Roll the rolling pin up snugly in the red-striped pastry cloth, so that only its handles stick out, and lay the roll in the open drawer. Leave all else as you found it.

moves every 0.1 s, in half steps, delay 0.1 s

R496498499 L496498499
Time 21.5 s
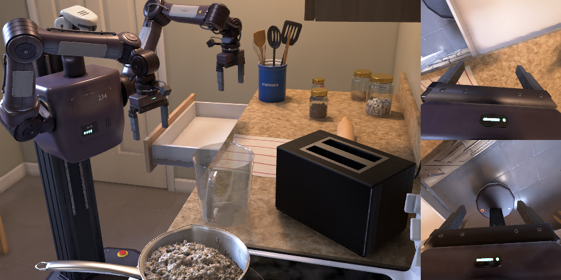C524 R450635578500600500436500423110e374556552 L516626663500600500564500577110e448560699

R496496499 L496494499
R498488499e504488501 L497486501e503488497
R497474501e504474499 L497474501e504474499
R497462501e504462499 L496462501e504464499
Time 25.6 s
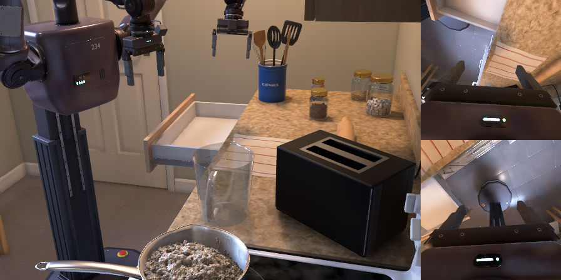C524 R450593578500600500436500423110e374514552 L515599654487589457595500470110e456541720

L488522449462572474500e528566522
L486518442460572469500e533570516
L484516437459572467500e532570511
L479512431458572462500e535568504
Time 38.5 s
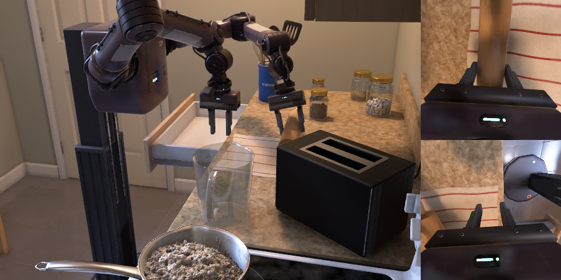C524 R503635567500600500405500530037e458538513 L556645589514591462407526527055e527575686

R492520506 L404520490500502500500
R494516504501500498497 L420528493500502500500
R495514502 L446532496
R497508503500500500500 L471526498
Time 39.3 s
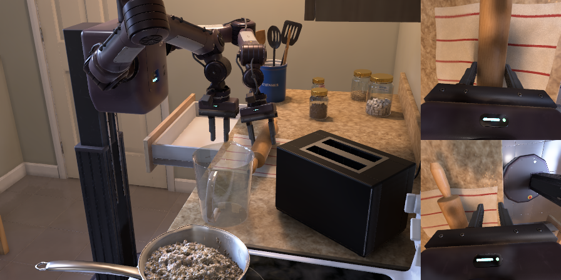C524 R502639568500600500405500530030e461540513 L538653587513591462408525529055e527580686

L497498501
L502508501498502499500
R497500501 L504514501
L502512501
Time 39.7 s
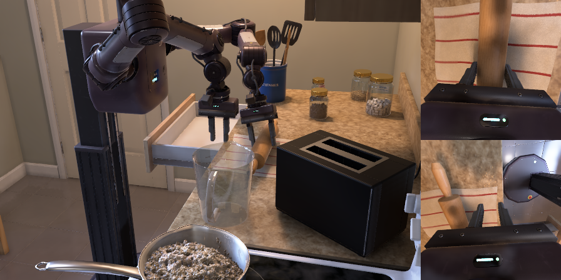C524 R502639568500600500405500530030e461540513 L538655586513591461408526529055e527581687

L499510502501500498525
hold
hold
hold
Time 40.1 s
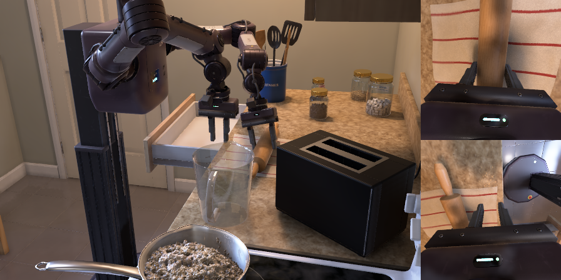C524 R502639568500600500405500530030e461540513 L539657586514591462408526529058e527582686

hold
hold
hold
hold
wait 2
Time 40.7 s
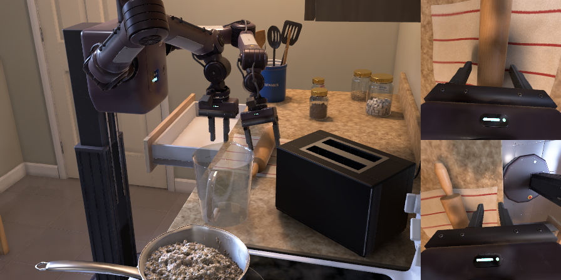C524 R502639568500600500405500530030e461540513 L539657587514591461408526529080e527582686

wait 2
L501500498
L503500499
hold
L500498500
hold
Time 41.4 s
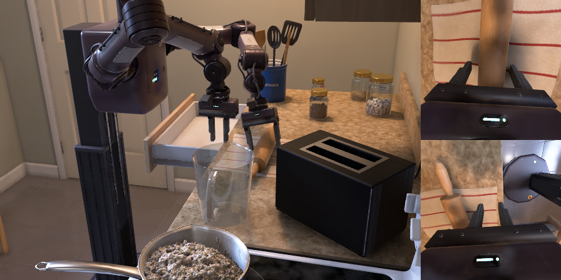C524 R502639568500600500405500530030e461540513 L539657586514591461408526529080e527582686

hold
R501512503 L494472504
R503526503 L493444508
R503540503e525514509 L494426511
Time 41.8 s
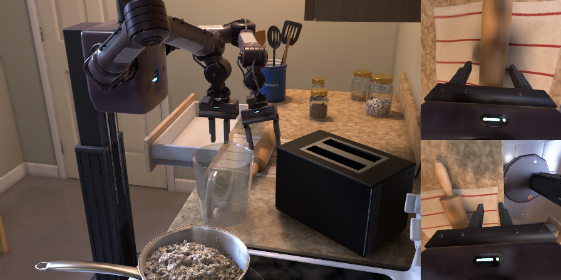C524 R503642568500600500405500530030e463541514 L539651587514591461408527529080e527579687

R503548503e526518509 L493424514503498503493
R503544503e523520506 L486446533514498507500e499450496
R502536501501500498500e518518502 L479476554528498512485e494436485
R500526500 L476494570536496512500e493430478
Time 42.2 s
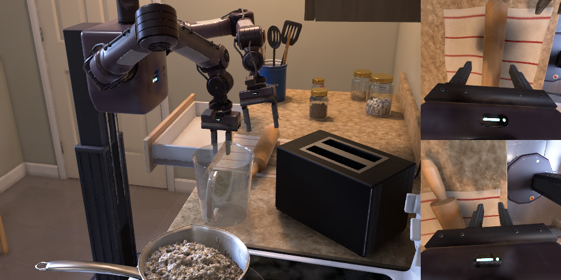C524 R504653569500600500405500530030e467545515 L536640596509596474406517531070e526568687

R497518501 L473506579540496514478e490434475
R497514501 L467516582537496515500e488444479
R499512502 L466524579530496512483e488456492
R499512502 L459538577517498506500e486466516
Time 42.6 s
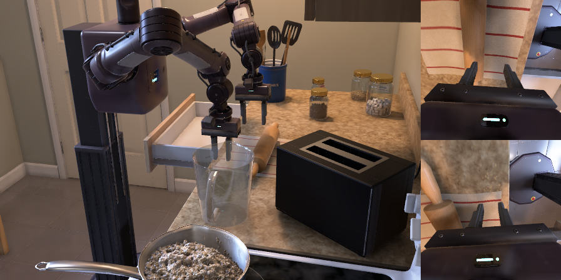C524 R504656569500600500405500530030e469547515 L529644613500600498405501530039e523556684

R499514502 L454550573506500502489e489492537
R497512501 L461552558
R497512501 L471552541
R498514499 L484550522
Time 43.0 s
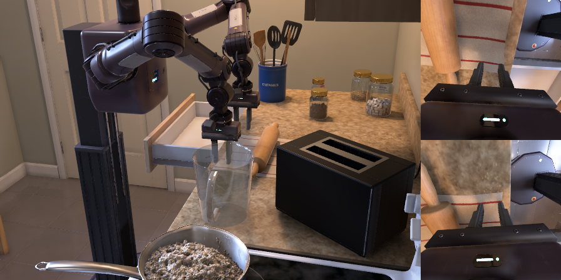C524 R504659569500600500405500530030e470549516 L522655624500600499405500530030e522557692

R498514499 L493544508
R498508499 L496524499
L496506499
hold
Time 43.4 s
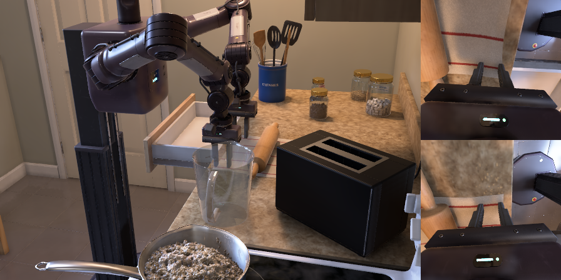C524 R504661568500600500405500530030e471550516 L521661624500600500405500530030e523560691

hold
L499500502
R499500502 L500502500
R499502502 L498504499
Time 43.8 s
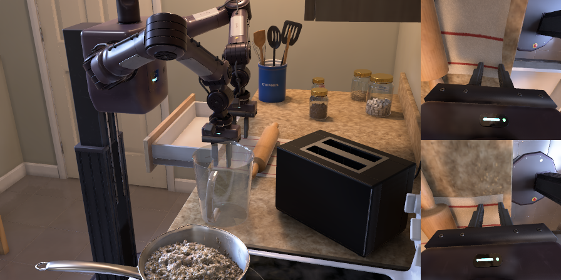C524 R504661569500600500405500530030e471550516 L521661624500600500405500530030e523560692

R497502501 L497506501
R498502499 L497508501
L497506501
L497508501
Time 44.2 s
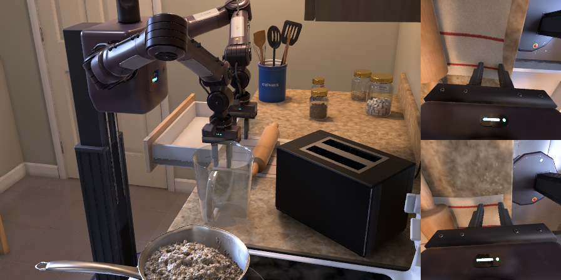C524 R504661569500600500405500530030e472550516 L521662624500600500405500530030e523561691

R497502501
hold
R500500500
R500500500
hold
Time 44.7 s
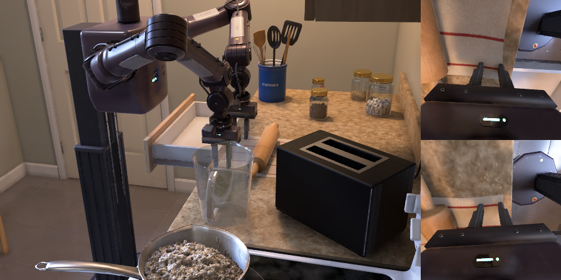C524 R504662569500600500405500530030e472550516 L521662624500600500405500530030e523561691

hold
R500502500500500500490 L499508502500500500490
R502502501500500500490 L500508500500500500490
R503502499500500500490 L502508501500500500490
R503502499 L502508501
R503502499 L502508501
R503502499500500500490 L502508501500500500490
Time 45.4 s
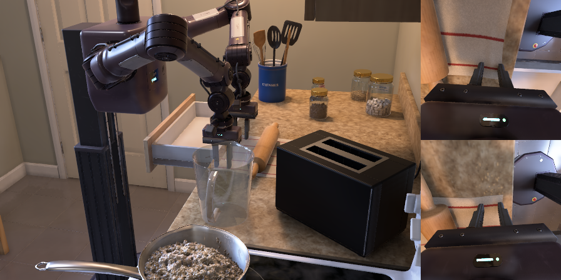C524 R504662569500600500405500530020e472551516 L522662624499600500405500530021e524561691

R503502499500500500490 L502508501501500498490
R503502499500500500490 L502508501501500498490
R503502499500500500490 L502506501500500500490
R501500498500500500495 L502506501500498500495
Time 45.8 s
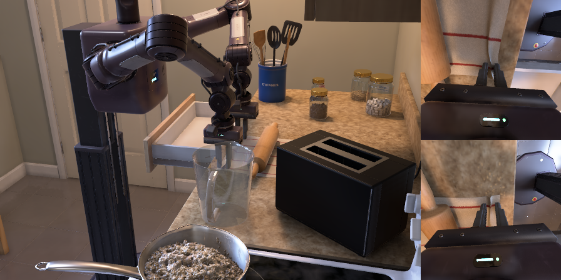C524 R505662568500600500405500530010e472551516 L523662624500600500405500531010e524561691

R500500500498500499495 L502506501500498500495
R500498500 L499504502500500500500
L499502502
R500496500 L499500502
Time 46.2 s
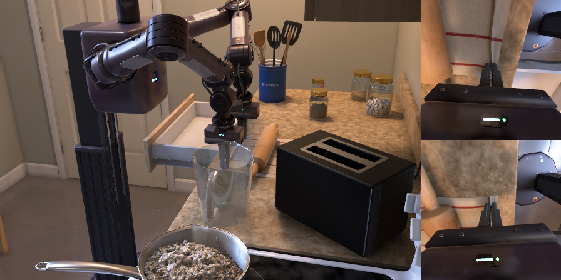C524 R506662568500600500405500530002e472550516 L523662624499600500405500530002e524561691

R500494500
R500494500 L500498500
R499492502 L500494500
R499486502 L500488500
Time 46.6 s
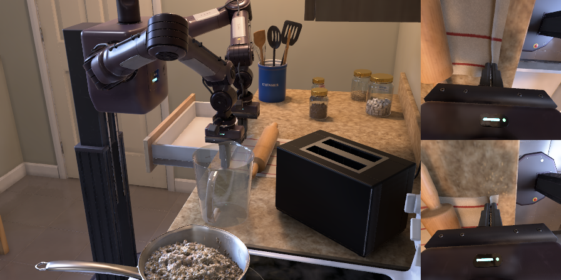C524 R506660568500600500405500530002e472550516 L524661624500600500405500530002e524561691

R500482500 L500482500
R499480497 L500480500
R498486499 L498486499
L498494499
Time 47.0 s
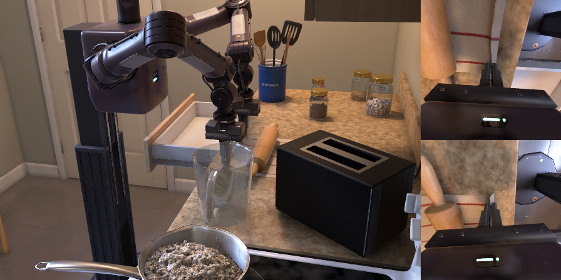C524 R506657568500600500405500530002e470548516 L524658624500600500405500530002e523559691

hold
hold
hold
hold
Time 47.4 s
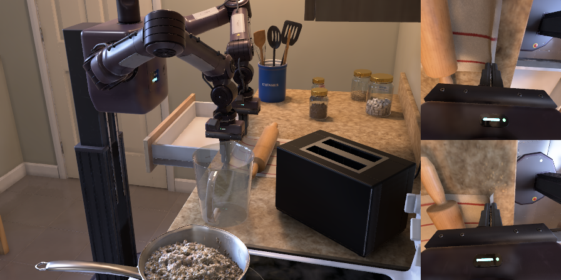C524 R506657568500600500405500530002e470548516 L524658624500600500405500530002e523559691

R510480495 L510478497
R526460492 L523458493
R540450488503500499500 L538448488501500498500
R550452484 L550448485
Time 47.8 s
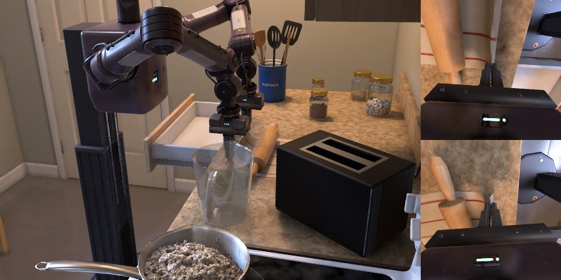C524 R513649566500600501405500530002e468545516 L531649622500600500405500530002e522556691

R560460480500500500500 L557456482e497474473
R564472480 L564470480e494464462
R567486479 L569484479e499476455
R567498479 L569494479e505496455
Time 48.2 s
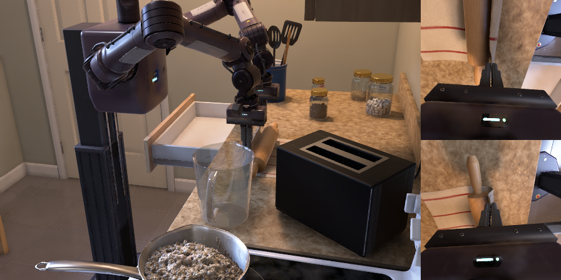C524 R526644562500600500405500530002e471543520 L543644618500600500405500530002e521549684

R562506481e533522522 L562506481
R555510483e532528517 L556510484
R548512485 L550510484
R541510487500500500518 L543510487500500500518
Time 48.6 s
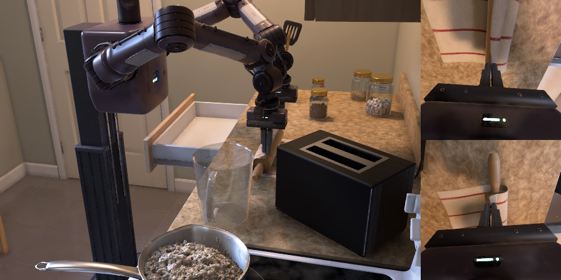C524 R539646557500600501405500530002e477548524 L557646613500600500405500530002e522551676

R525504494 L525508494
R509500499499500497520 L510502497499500497520
R503500499 L502500501
R503500499500500500522 L500498500500500500512
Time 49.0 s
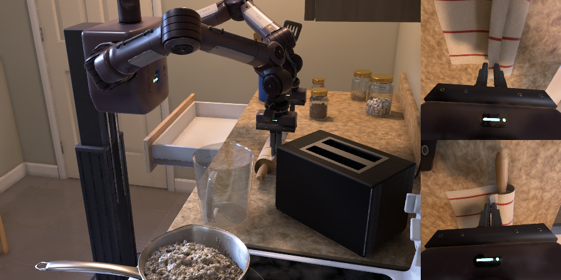C524 R543647556500600500405500530019e479549526 L561647612500600500405500530024e523553673

R505500498 L505500498
R510502495500500500503 L511502498500500500503
R519502488e514518507 L523502500
R525500477500500500509e514526503 L533500507500500500510
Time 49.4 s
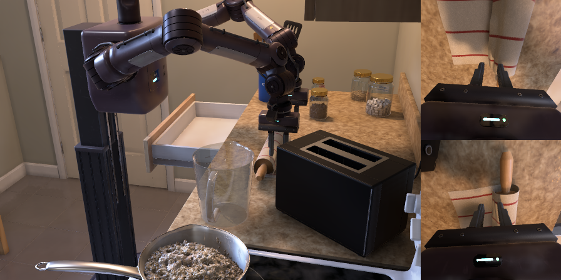C524 R547647554500600500405500530034e481550527 L565647612500600500405500530034e523553671

R507498462 L527498526
R484496454499500497509 L513496547499500497508
R462492457498500495500 L494492559498500495500
R448494467498500493503 L475492559498500493503
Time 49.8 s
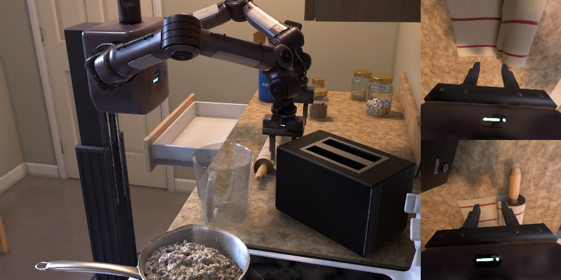C524 R544647546501600500405501530045e476551521 L568647620501600499405501530045e523553678

R445498481495500483500 L465498547496500482500
R449500495492500474500 L462502531493500472500
R454500505491500471500 L461502522491500471500
R459500507492500474500 L462500517491500476500
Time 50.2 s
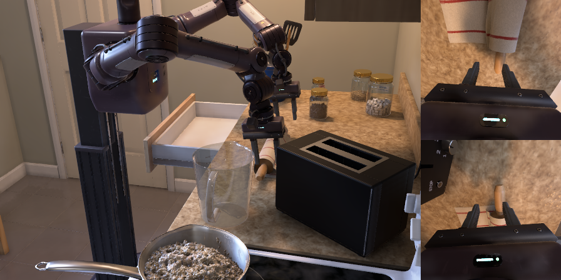C524 R533647544518598495406519529048e463550509 L560647628519598494407519530048e519551695

R477502507495500483500 L478500509494500485500
L492500504499500496503
hold
L500500500
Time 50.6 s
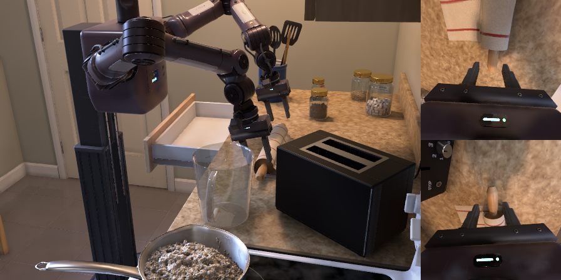C524 R531647544525596492408526529048e460551507 L557647629525597492408526529048e518552699

R496498501
L496498501498500499503
L496498501
L497498501500500500500
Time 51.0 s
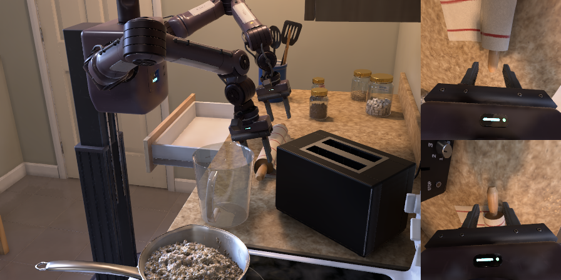C524 R530647544525597493408526529048e460551506 L557647629525596492408526529051e517552700

hold
hold
hold
R500516500498500493497e506516496 L498516499498500493495
